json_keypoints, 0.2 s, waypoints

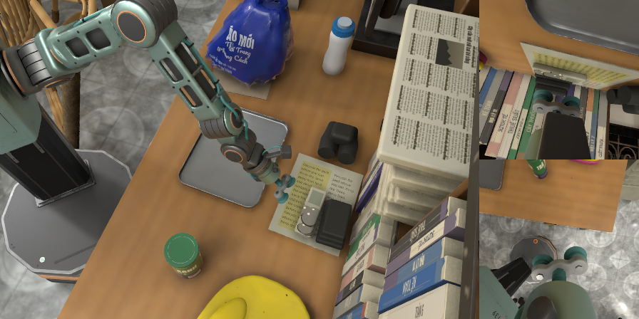R 479 8 347, 11 28 -95, 93 -38 0, 40. L 548 655 85, 52 44 -73, -64 77 1, 40. Camera 876 384 989, -45 20 -87, 44 90 -2
{"right": {"points": [466.2, -25.3, 462.0, 451.5, 19.3, 347.6, 507.1, -3.3, 347.3]}, "left": {"points": [485.1, 602.9, 172.9, 529.0, 678.6, 85.6, 567.1, 632.3, 85.2]}}

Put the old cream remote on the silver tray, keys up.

{"right": {"points": [466.2, -25.6, 462.0, 451.5, 19.1, 347.6, 507.1, -3.5, 347.3]}, "left": {"points": [504.1, 618.5, 173.5, 540.0, 687.4, 77.2, 578.2, 641.1, 77.0]}}
